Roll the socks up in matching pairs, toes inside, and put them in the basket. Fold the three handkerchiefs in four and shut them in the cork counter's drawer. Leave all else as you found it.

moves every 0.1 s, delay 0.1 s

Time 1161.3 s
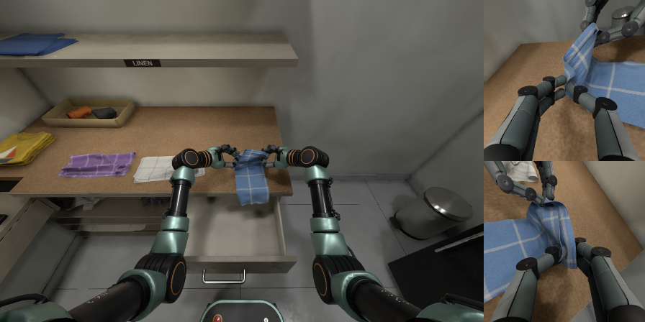C548 R521640383441556558535453581000t500495646i512504647m488504647e555627272 L492640385566548557540542419000t500511646i512496647m488495647e451625273 E500548

R500495489503497499500 L500495488504503501500
R500495489503497499500 L500494488503503502500
R500494489504497499500 L500494488503503502500
R501494489504497499500 L500494488504503501500
R501494489503498499500 L500494488504503501500
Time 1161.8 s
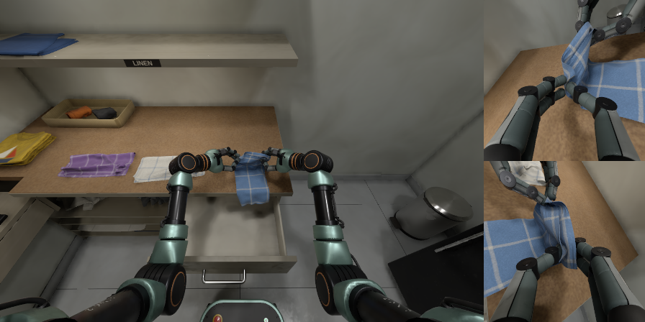C548 R521638378439554559530447580000t500495646i512504647m488504647e556629268 L492638379568546557534548419000t500511646i512496647m488495647e451628269 E500548

R501494488503497499500 L500495488504503502500
R500494489504497500500 L500494489503502501500
R500495489503497500500 L500495488503503501500
R500497488503497499500 L500498488504503502500
R501499488504497499500 L500500488504503502500
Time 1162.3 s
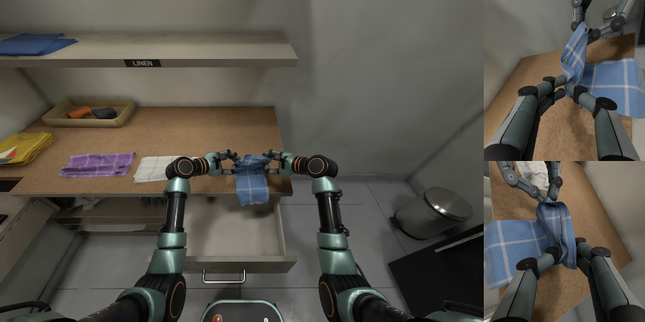C548 R521635373437551559526443578000t500495646i512504647m488504647e557630263 L493635374570544556529554421000t500511646i512496647m488495647e452629264 E500548

R501501488504497499500 L500501487504503501500
R501501488504497499500 L500500487504503501500
R500501488504497499500 L500501487504503502500
R500501488504497499500 L500501488504503502500
R501501488503497499500 L500502487504503501500
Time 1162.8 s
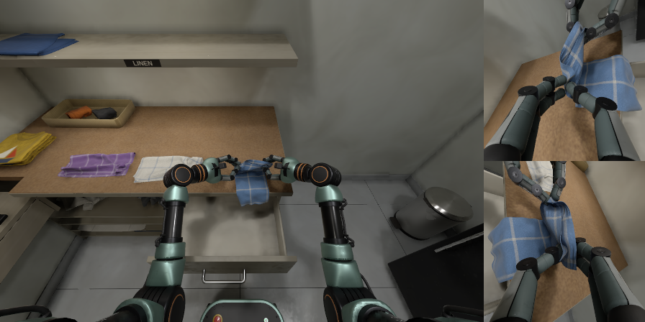C548 R521636367435549559520437575000t500495646i512504647m488504647e559632258 L493636367571542556524561424000t500511646i512496647m488495647e452631258 E500548

R501501488503497499500 L500501488504503501500
R500501488504497499500 L499501487504503502500
R500501488504497499500 L499501488504503502500
R500503489503497499500 L500503488504503502500
R501504491503497499500 L500504490504503501500
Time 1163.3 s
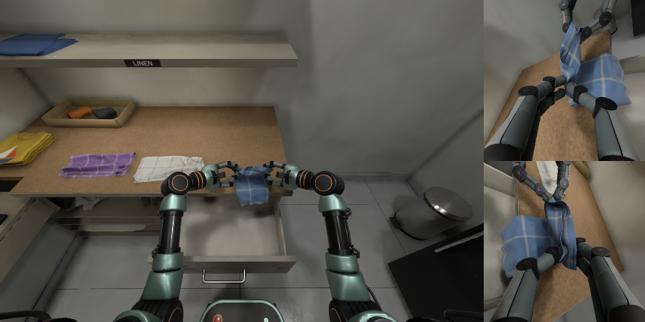C548 R521637361433546558515432572000t500495646i512504647m488504647e561633252 L493638361573540555518566427000t500511646i512496647m488495647e452632252 E500548

R501505491504497500500 L500505490503503501500
R501505491504497500500 L500505490503502501500
R500504491503498499500 L500505490504502502500
R500504491503498499500 L500505490504503502500
R500505491503497499500 L499505491503503501500
